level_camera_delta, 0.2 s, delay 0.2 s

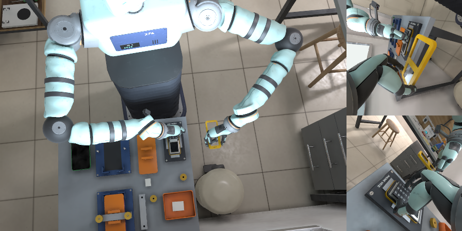R 3 1151 228, 0 100 -6, 100 1 10, 21, tips 13 15 91, 14 61 92, 5 38 52. L 167 1105 181, 5 87 -49, 99 0 11, 28, tips 13 -12 104, 13 -68 105, 5 -38 52. Camera 1179, 0 97 26, 100 0 0

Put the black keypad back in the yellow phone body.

R499503500500500500485t500509497i501490496m500500500 L500500500500500500486t501478495i502522496m500500499
